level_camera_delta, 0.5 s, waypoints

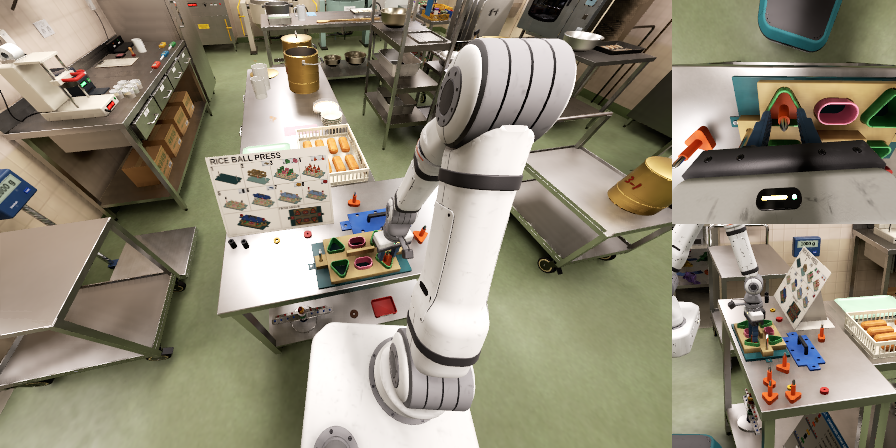R 172 671 400, 0 100 0, -95 0 -30, 36. Camera 735, 0 78 62, 100 0 0

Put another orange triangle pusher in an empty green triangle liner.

R515452511
